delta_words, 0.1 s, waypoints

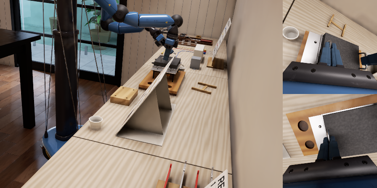R 192 439 1650, -13 99 4, 27 0 96, 6. L 237 433 1799, 68 61 -41, -25 -34 -91, 6. Base. Camera 603, 4 38 92, 100 -10 0

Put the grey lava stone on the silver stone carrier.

R down 5 tipaway 0 close 6 L left 2 down 5 cw 1 close 5 B500500500
